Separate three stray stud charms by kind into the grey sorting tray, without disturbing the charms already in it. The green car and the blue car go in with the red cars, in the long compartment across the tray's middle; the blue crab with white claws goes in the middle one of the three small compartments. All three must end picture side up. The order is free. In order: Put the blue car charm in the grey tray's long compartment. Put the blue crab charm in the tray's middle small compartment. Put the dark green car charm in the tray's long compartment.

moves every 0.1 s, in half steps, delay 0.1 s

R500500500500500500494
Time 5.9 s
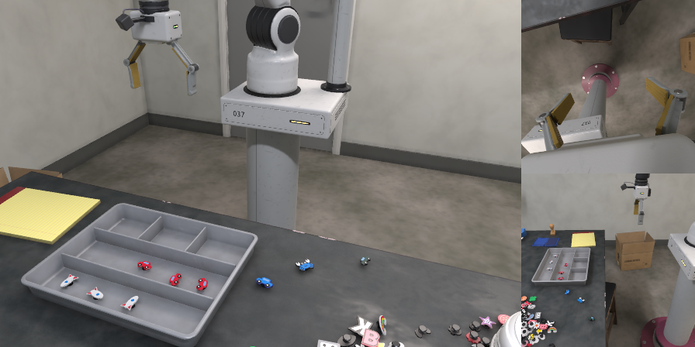C528 R444567489500600500406500535144

R505500491500498500500
R511502478500496500478
R524506452498490501500
R538510424497482499462
R553514401495474498500
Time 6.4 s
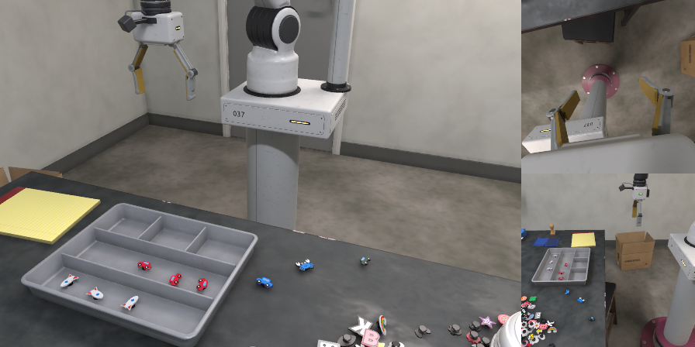C528 R447567482500600499405500531105

R559518390495470498482
R560520387495466498500
R561522385495462498478
R561524385494460496500
R561526385492458497479
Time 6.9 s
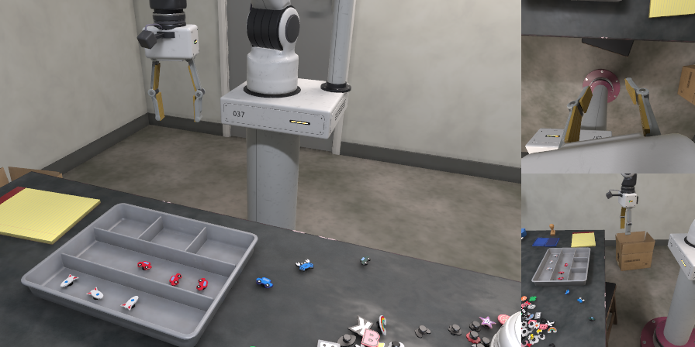C528 R460572458501600497400501505070

R560528385492458497500
R560528385492456497479
R560528385492456497500
R558528388492454497492
R558530388492454497500
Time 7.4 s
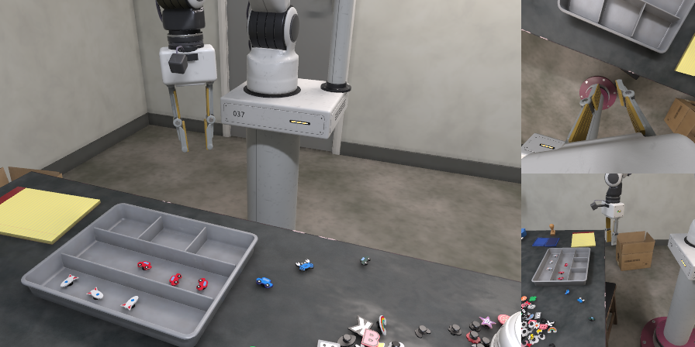C528 R473578433505600494404503473031

R557530389492454497500
R558532386492456497500
R558532386492456497500
R560532385492458497500
R558534386492458497500
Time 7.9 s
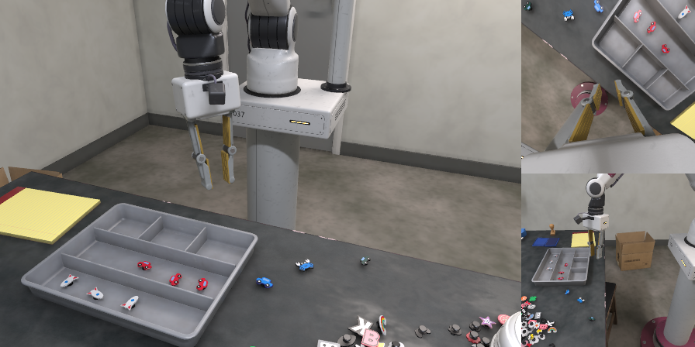C528 R485584409509599492418503443031

R558534388492460497500
R558536386492462497500
R557536391492464497500
R553538397493468499500
R547538412493474499500
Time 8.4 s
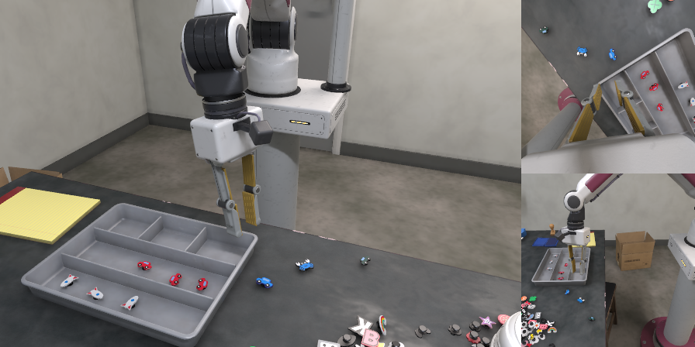C528 R497592385513599492437502422031

R538538429495480498500
R526534451496488500500
R515530472497492499500
R506520489
R500510496
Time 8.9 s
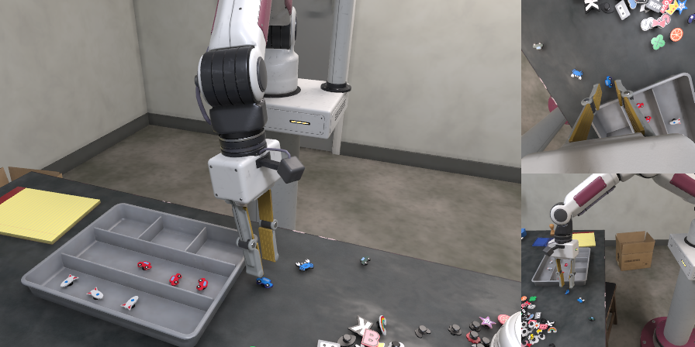C528 R503599375514599491446500416031

hold
hold
R500502500
R502510499
R504520499
R506528498
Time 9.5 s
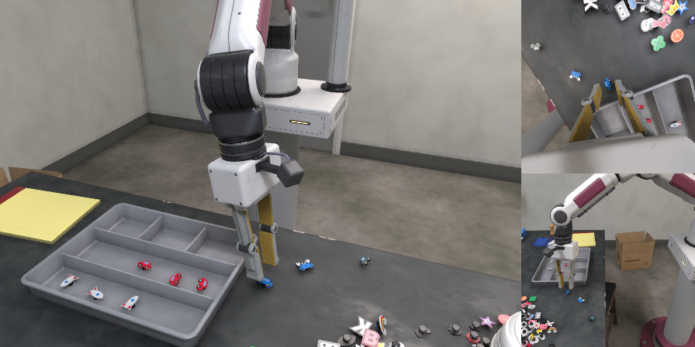C528 R503600375515598491445500416031

R506532498
R504528499
R504524499
R502514499
hold
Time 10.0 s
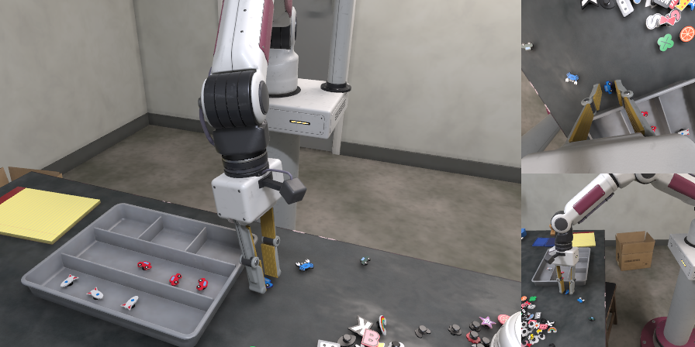C528 R504606374515598491445500416031

R499502498
R500502500500500500481
hold
hold
hold
hold
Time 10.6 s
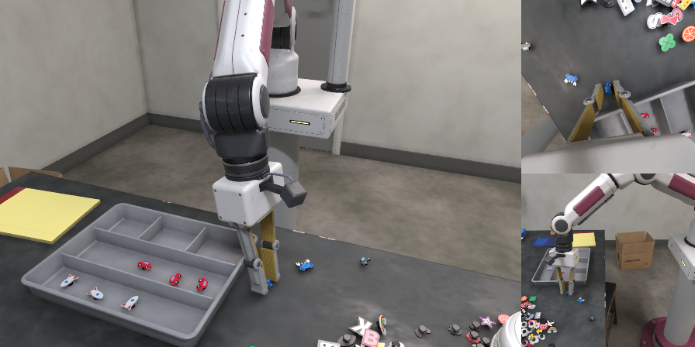C528 R504607374515598491445500416017

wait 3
R498484501
R494464502
R487430505500508500500
R478408511500518500500
R461400516500530500500
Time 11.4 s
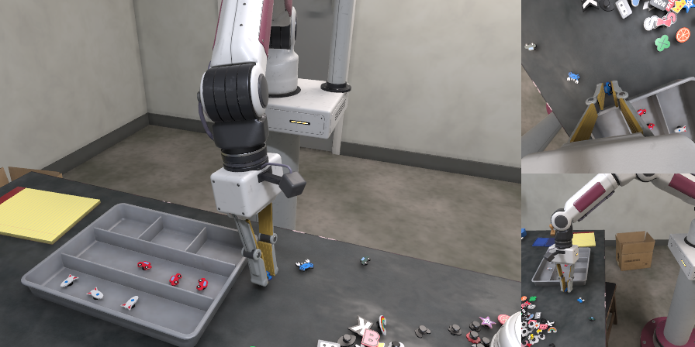C528 R503600375514598490444500417017

R445410518502538499500
R427436521502542499500
R416462521502544499500
R411484521501544502500
R411496519501546502500
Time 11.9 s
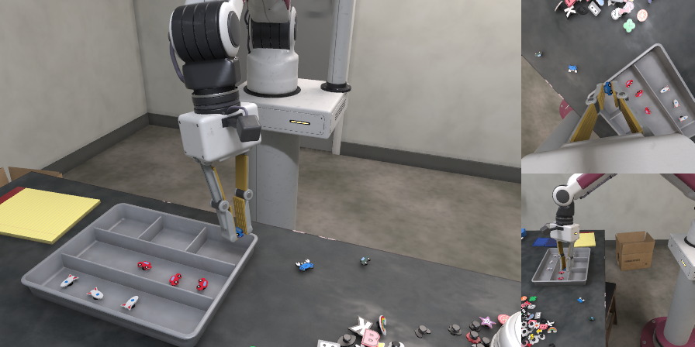C528 R489584379511598486422500437017

R414504517501546502500
R414508517500546500500
R414514517500544500500
R414516517500544500500
R412518516501544502500
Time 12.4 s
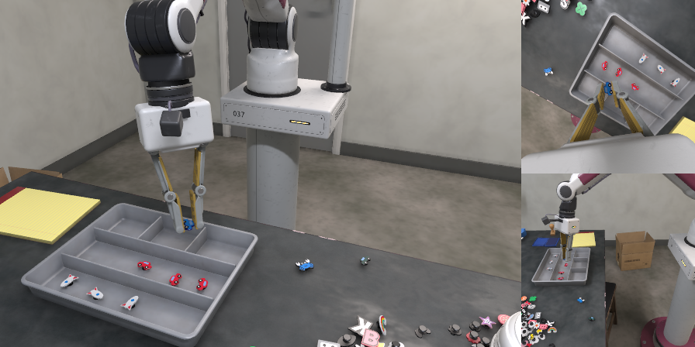C528 R470585383506598484406501467017

R410520517501544502500
R408522518501544502500
R410524517500540500500
R417524514500534500500
R429526511500526500500
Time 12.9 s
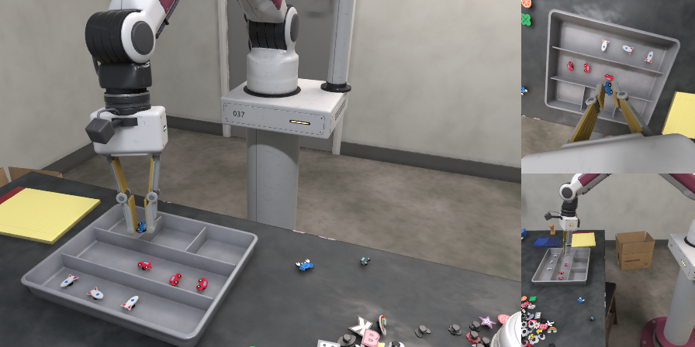C528 R451590387501599483400501498017

R453522506499518503500
R471520503499512503500
R489512500
hold
R500502500
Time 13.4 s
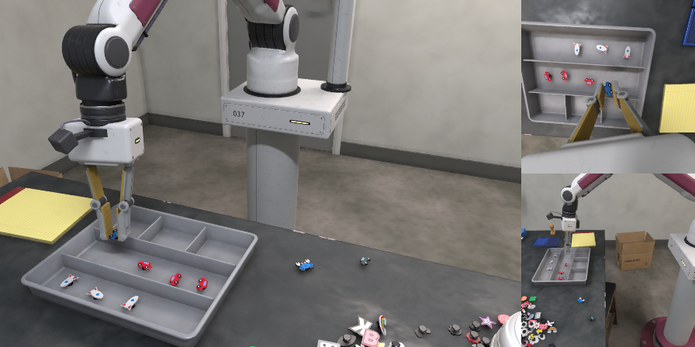C528 R442594388498598483400500510017

hold
hold
R501514497
R500530496
R500546494
R500550494
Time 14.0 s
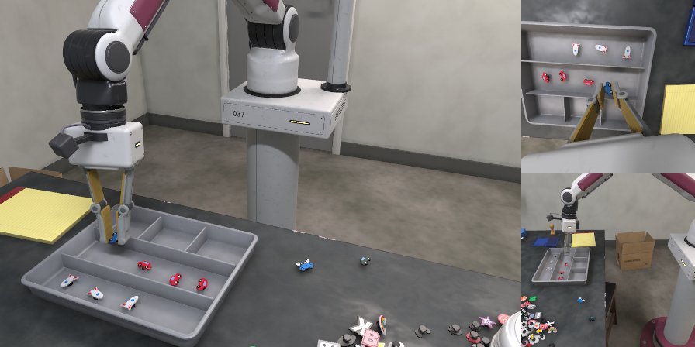C528 R443597387498598483400500510017

R500544494
R500536494
R500522496
R501512497500500500510
R499504498500500500509
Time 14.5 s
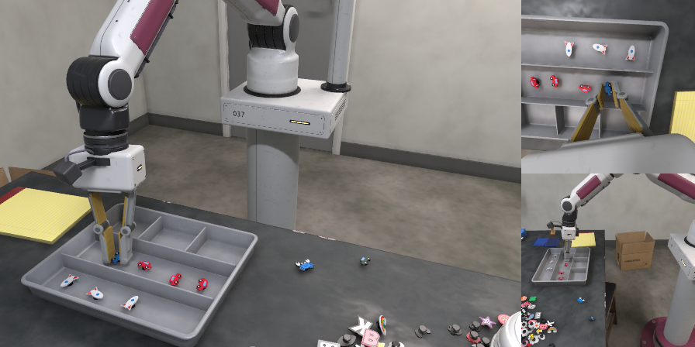C528 R442605386498598483400500510017

hold
R500500500
hold
hold
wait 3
R499486503
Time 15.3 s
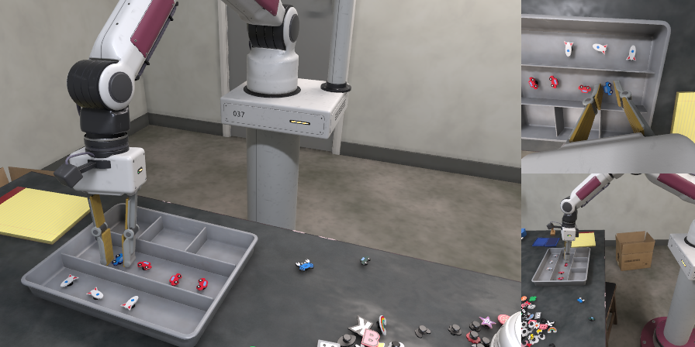C528 R443606386498598483400500510026

R500468506
R504440509500498500500
R514422514502494499504
R536418514503490501500
R562430510504486500500
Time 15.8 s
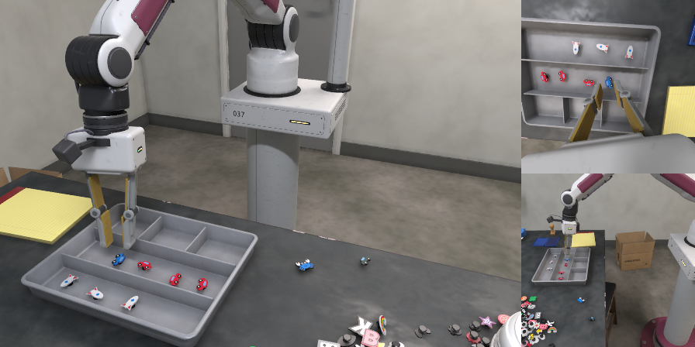C528 R445594388498599483400500507026

R592456504506482500500
R610478499506478500509
R624496498507476501500
R628504496507474501505
R627512494507472501500
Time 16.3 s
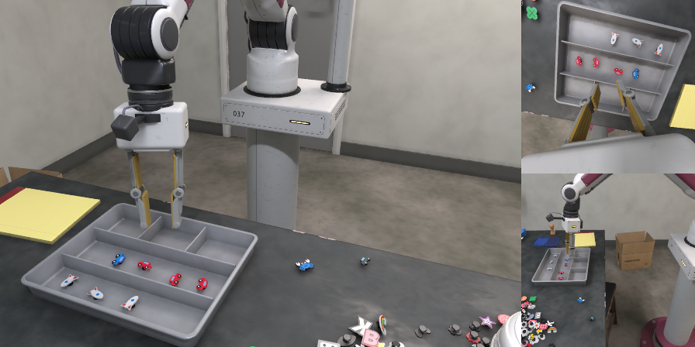C528 R468588388500599487400499491042

R626514492508472499500
R626516492506472500500
R626518492506472500500
R626522492507474501500
R624524493507474501500
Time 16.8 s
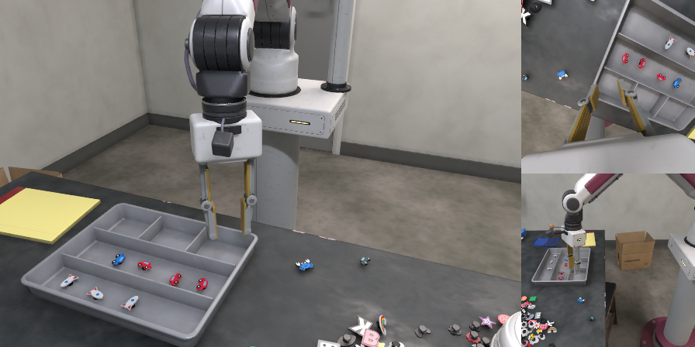C528 R495592386501600492404499470042

R620524493506478500500
R609522493504480499500
R592522493504486499500
R573520494502488499500
R548520496502492499500
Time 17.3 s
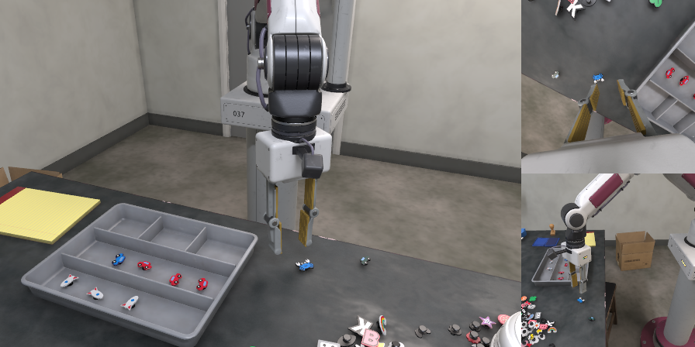C528 R518597385501600496409500458042

R527518498
R510512498
hold
hold
hold
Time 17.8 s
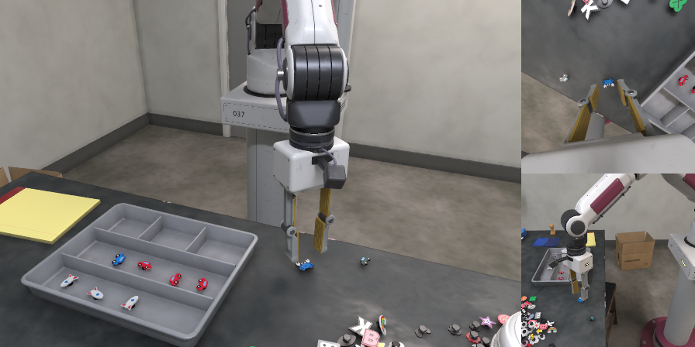C528 R521599384502600497410500456042

R500510500
R500520500
R500532500
R500536500
R500532500
R500524500
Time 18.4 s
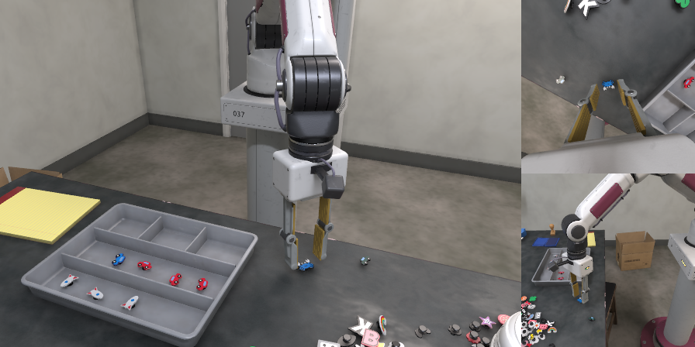C528 R521604384502600497410500456042

R500516500
hold
hold
hold
R502502499500500500481
hold
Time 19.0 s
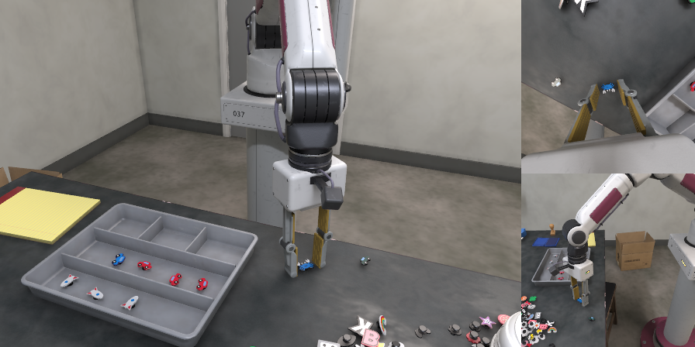C528 R521607384502600497410500456042

hold
R500502500
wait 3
R500500500
hold
hold
R498484501
R494466502
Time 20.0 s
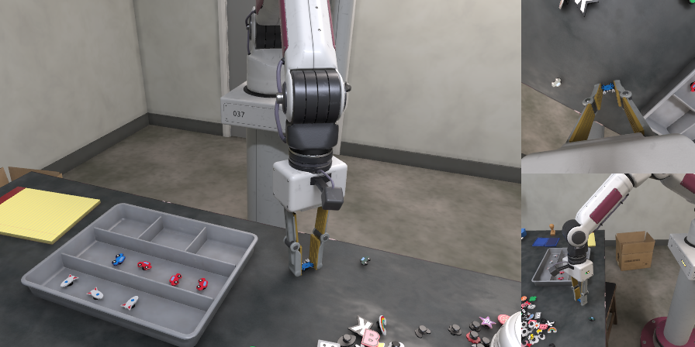C528 R521607384502600497410500456027

R473446507500506500500
R450438514500512500500
R419442519500526500500
R403454526502536499500
R395470527503544501500
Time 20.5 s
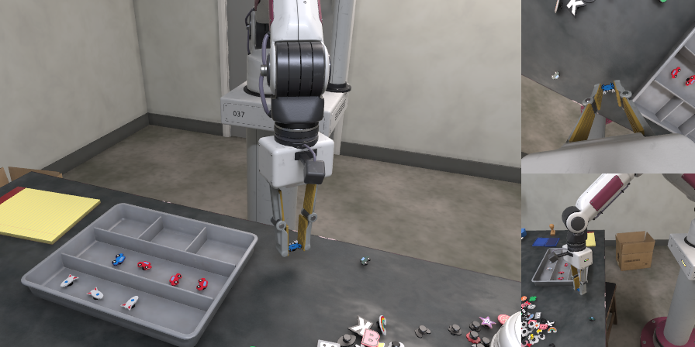C528 R512596387501600496407500464027

R398482526503546501500
R402490524501546502500
R403492522501546502500
R404496524500546500500
R403498522500546500500
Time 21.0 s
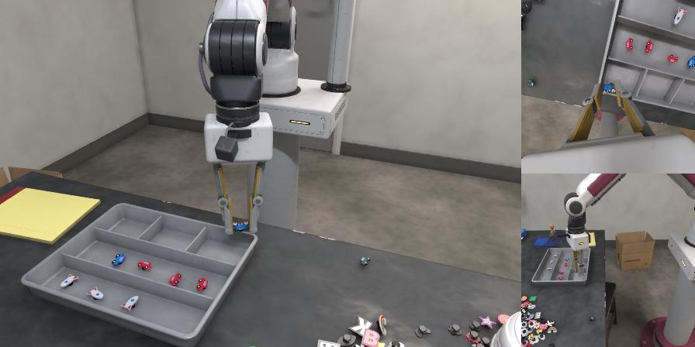C528 R490592392500600497400500498027

R403502522500544500500
R403504522501542502500
R412508522501536502500
R423510518501528502500
R445510513501518502500
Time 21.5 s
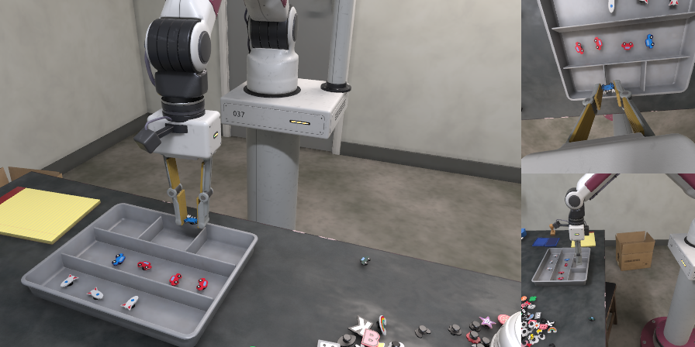C528 R470593397499600497404500529027

R464510508500512500500
R483506505
hold
hold
hold
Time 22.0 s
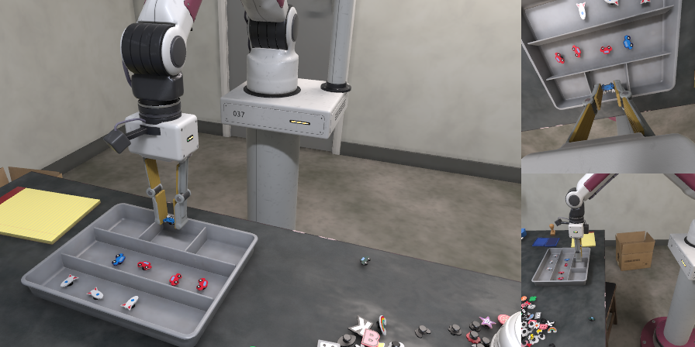C528 R463594399499600497407500536027

R499516498
R499532498
R499548498
R499550498
R500544500
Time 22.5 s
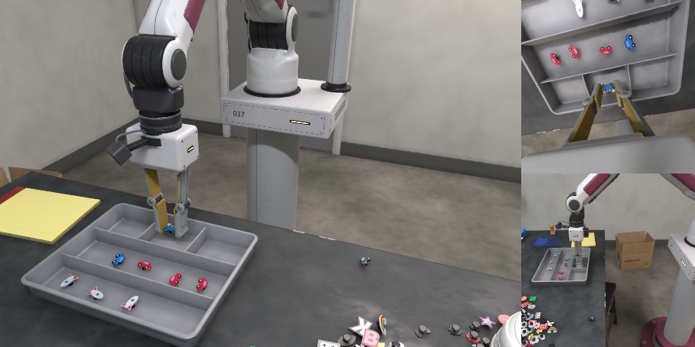C528 R463601398499600497407500536027

R500534500
R500520500
R500512500500500500510
R500506500
hold
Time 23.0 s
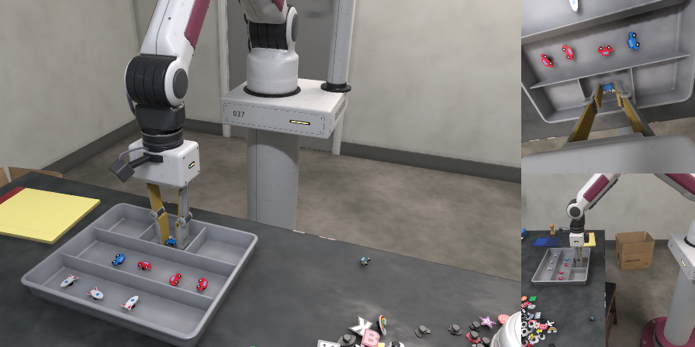C528 R463606398499600497407500536028

hold
hold
hold
R500484500
R500464500
R503432501498502501500
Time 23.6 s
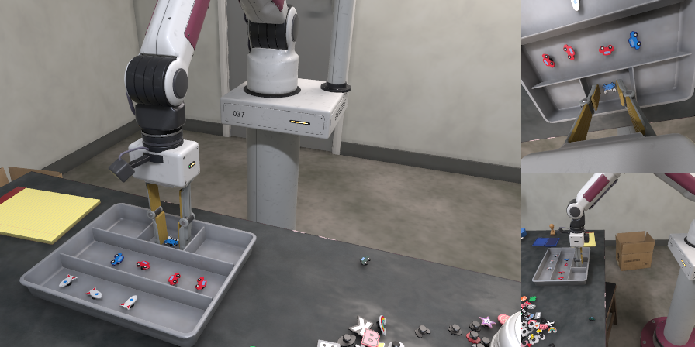C528 R463604398499600497407500536037

R512412502
R534412499499506503500
R563430496499506503496
R596458492498508501500
R618478489496510501491
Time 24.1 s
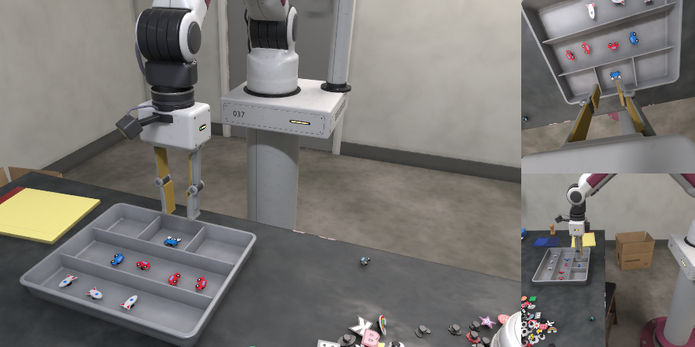C528 R472588398498600495408500539037

R632498486496512501500
R636506484496512501500
R636514484496512501500
R635516487496512501500
R635518487494512502500
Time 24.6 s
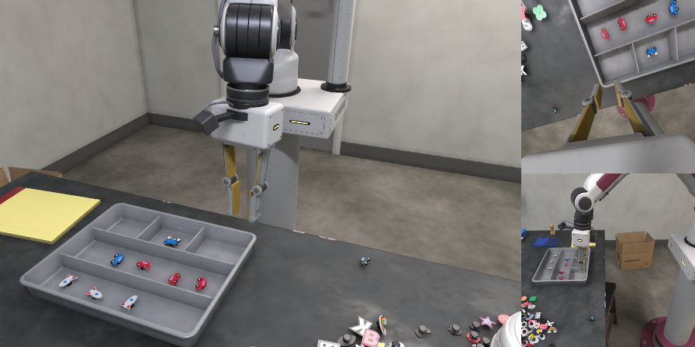C528 R501589394495600493412499547028

R635520487496514501500
R634522485496512501500
R633522483496512500500
R630524485496510500500
R621522486496510500500
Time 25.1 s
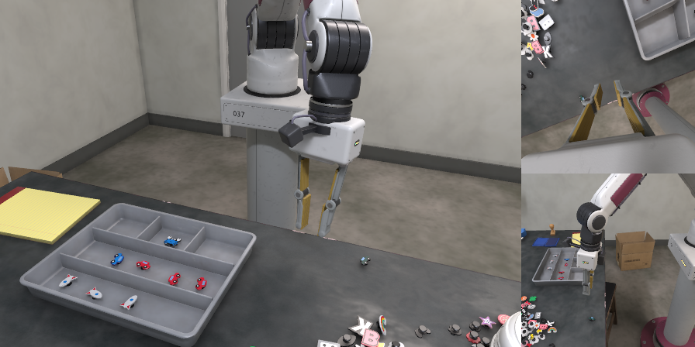C528 R530593391493599490417499555028

R605524488496508501500
R584522490
R557522492
R533518495499502498500
R514512497
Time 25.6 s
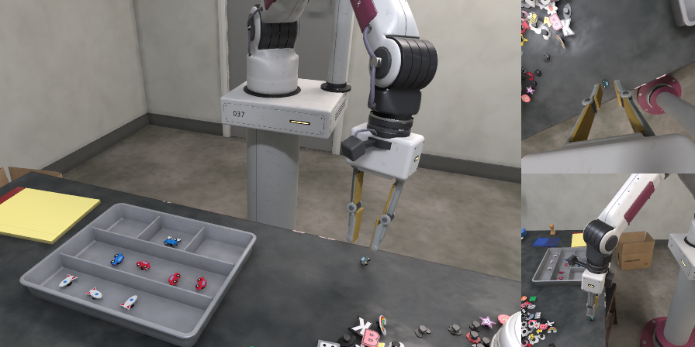C528 R547598389491599489419499559028

hold
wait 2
R500500500
R500502500
R499510498
R497522499
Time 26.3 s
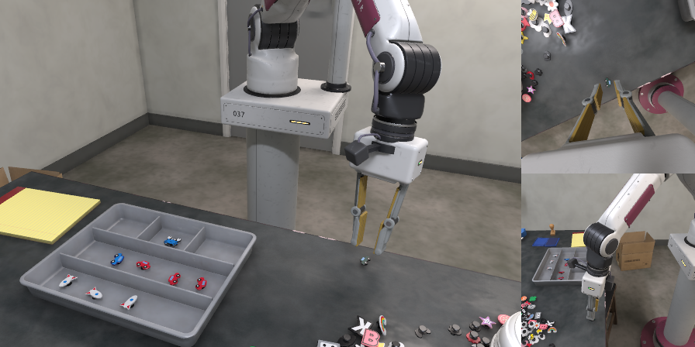C528 R548599389492599489419500559028

R497530497
R497534497
R496530495
R497524497
R499516496
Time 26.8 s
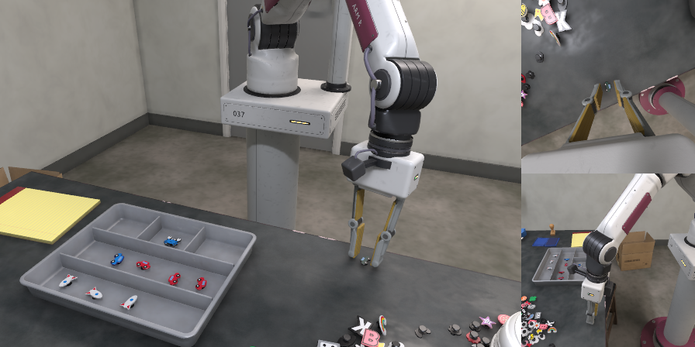C528 R547606388492599489419500559028

hold
hold
hold
R500500500500500500482
hold
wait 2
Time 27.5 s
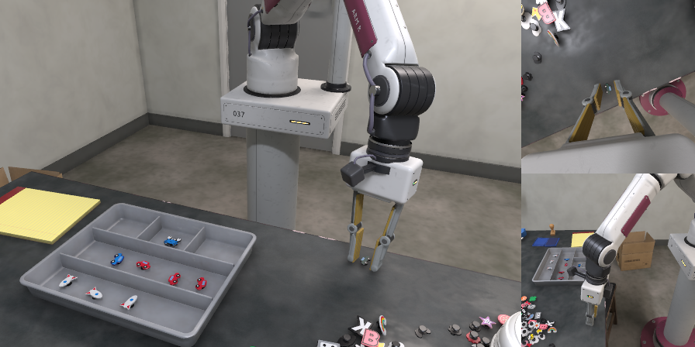C528 R547607388492599489419500559019

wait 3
R498500501500500500496
R498500501500500500505
hold
R500500500
hold
hold
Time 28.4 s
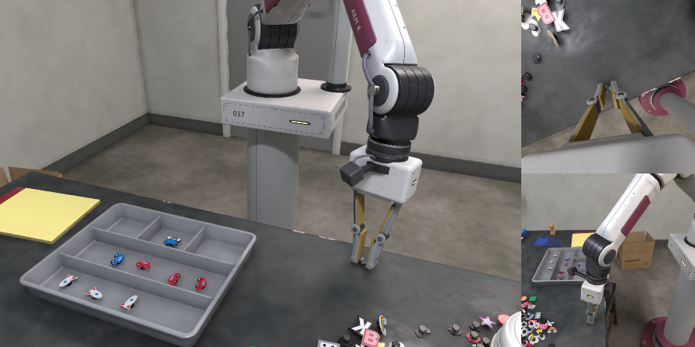C528 R547607388492599489419500559014

hold
R494486502
R483470505
R450452505
R417448508500498500500
R386454507500496500500
R371464507501494502500
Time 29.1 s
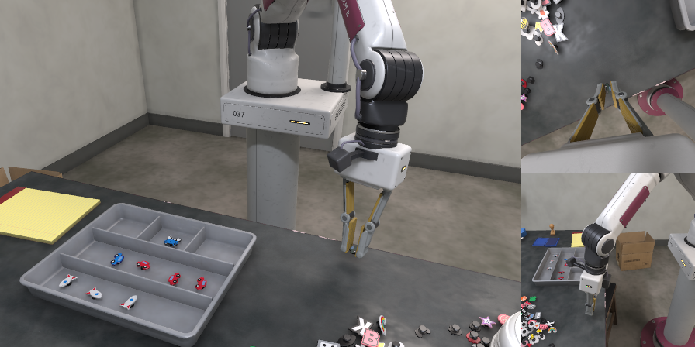C528 R538599389492599489419500559014

R364474505501492502500
R363478503501490502500
R363484503500490500500
R363486503500490500500
R363490503501490502500
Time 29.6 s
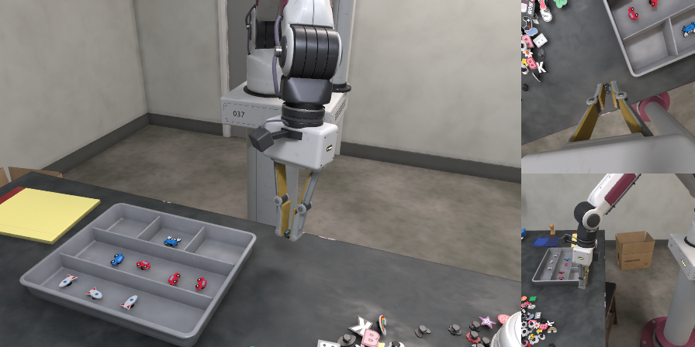C528 R508594390493599488415501553014

R363492503501488502500
R363494503501488502500
R361496504500488500500
R363498501500490500500
R363500501500490500500
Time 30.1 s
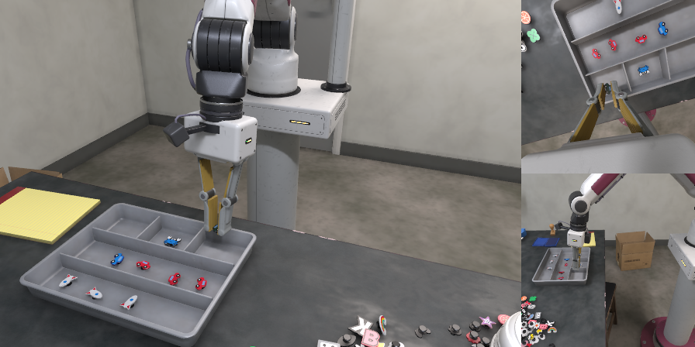C528 R479592391494599488411500545014

R363502501499490503500
R363502501499490503500
R367504502499490503500
R373506501501492502500
R390506501500494500500
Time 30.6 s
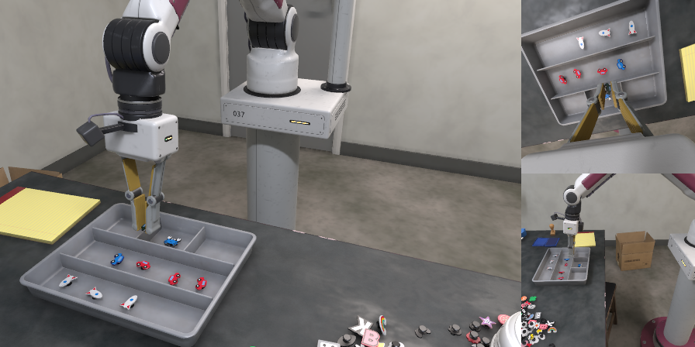C528 R449593391495599488408500538014

R411508499500496500500
R437508499
R461508499499498503500
R480506499
R491502499
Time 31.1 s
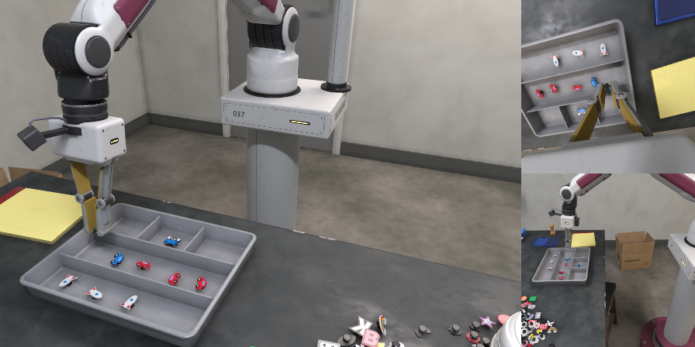C528 R433594391495599487407500536014

hold
hold
hold
R499514498
R499530496
R498546494
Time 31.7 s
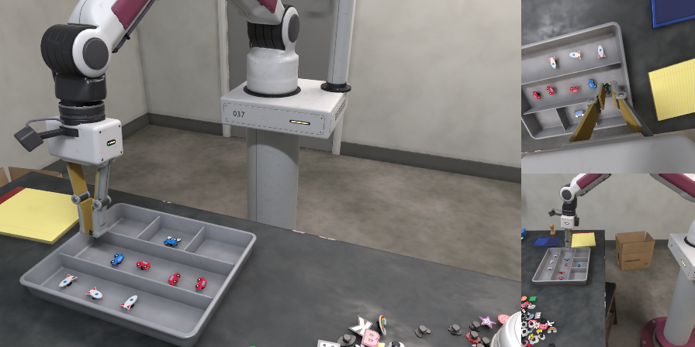C528 R433595391495599487407500536014

R497550493
R498546494
R498536494
R499522498
R499512498500500500510
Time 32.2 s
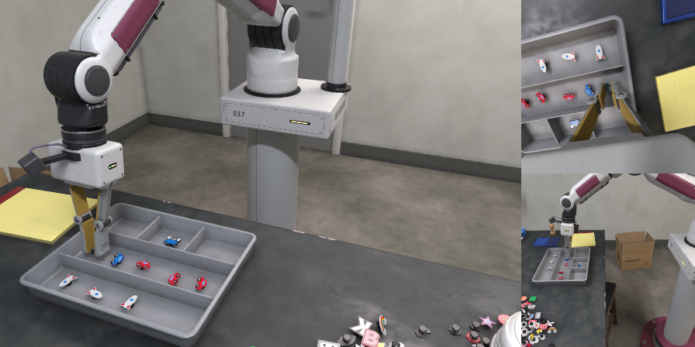C528 R432605390495599487407500536014

R500504500500500500509
hold
R500500500
hold
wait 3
R501484502
